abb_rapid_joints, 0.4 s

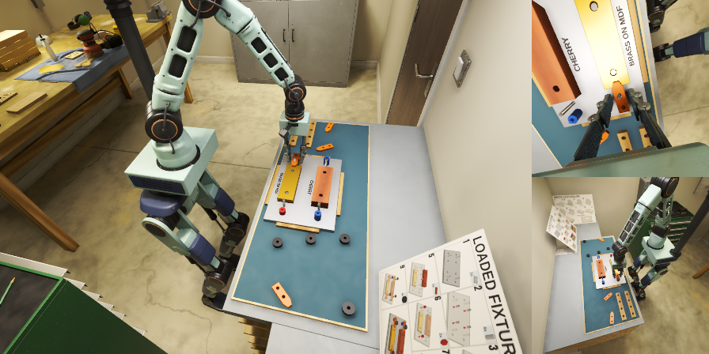R joints -31 27 -7 121 6 33 -70, 400 175 67, 0 0 -100, -100 0 0, 36. Torso joints 402. Base. Camera 549 -608 786, -23 66 -72, 96 25 -8
MoveAbsJ [-31.5,26.7,-7.2,120.9,6.0,32.5,-70.0], vmax, fine, tool0;
g_MoveTo 36.0;
Set_torso [401.6];
Set_base [0.0,0.0,0.0];

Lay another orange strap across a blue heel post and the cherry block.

MoveAbsJ [-32.8,24.4,-7.6,118.7,5.1,37.1,-67.7], vmax, fine, tool0;
g_MoveTo 40.0;
Set_base [0.0,0.2,0.0];
